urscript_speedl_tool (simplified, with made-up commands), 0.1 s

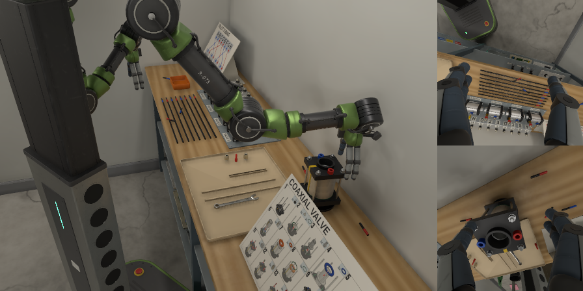R 427 721 992, 0 100 0, -5 0 -100, 117, tips 0 -68 146, 12 66 147, -12 66 147. L -360 644 1492, 0 100 0, -44 0 90, 126, tips 0 75 145, 12 -74 147, -12 -74 147. Base. Camera 1780, 0 55 83, 100 -1 0

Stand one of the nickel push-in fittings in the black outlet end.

right: speedl(in_tool([-0.113, -0.079, -0.174, 0.00, 0.00, -0.18]), a=5)
right: rq_move(54)
right: set_thumb([0.000, 0.044, -0.006])
right: set_index([0.000, -0.048, -0.006])
right: set_middle([0.000, -0.038, -0.006])
left: speedl(in_tool([0.000, 0.000, 0.000, 0.00, 0.00, 0.00]), a=5)
left: rq_move(0)
left: set_thumb([0.000, 0.000, 0.000])
left: set_index([0.000, 0.000, 0.000])
left: set_middle([0.000, 0.000, 0.000])
set_base([0.000, 0.000, 0.00])
